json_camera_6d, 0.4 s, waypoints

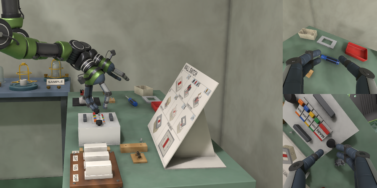R -164 46 1466, 18 98 11, -87 11 48, 32, tips 0 -25 145, 12 24 147, -12 24 146. L -90 -81 1832, 67 47 57, 55 19 -81, 44, tips 0 31 145, 12 -31 146, -12 -30 146. Base. Camera 468, 2 -98 -22
{"right": {"position": [-0.164, 0.046, 1.466], "rotation": [-0.456, 0.180, -0.872, -0.872, 0.107, 0.478], "gripper": 0.032, "thumb": [0.000, -0.025, 0.145], "index": [0.012, 0.024, 0.147], "middle": [-0.012, 0.024, 0.146]}, "left": {"position": [-0.090, -0.081, 1.832], "rotation": [0.490, -0.861, 0.135, 0.554, 0.188, -0.811], "gripper": 0.044, "thumb": [0.000, 0.031, 0.145], "index": [0.012, -0.031, 0.146], "middle": [-0.012, -0.030, 0.146]}, "base": [0.000, 0.000, 0.000]}

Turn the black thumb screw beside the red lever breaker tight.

{"right": {"position": [-0.167, 0.052, 1.456], "rotation": [-0.191, 0.199, -0.961, -0.979, 0.032, 0.201], "gripper": 0.025, "thumb": [0.000, -0.024, 0.145], "index": [0.012, 0.023, 0.147], "middle": [-0.012, 0.023, 0.147]}, "left": {"position": [-0.089, -0.080, 1.832], "rotation": [0.490, -0.861, 0.135, 0.554, 0.188, -0.811], "gripper": 0.044, "thumb": [0.000, 0.031, 0.145], "index": [0.012, -0.032, 0.146], "middle": [-0.012, -0.030, 0.146]}, "base": [0.000, 0.000, 0.000]}
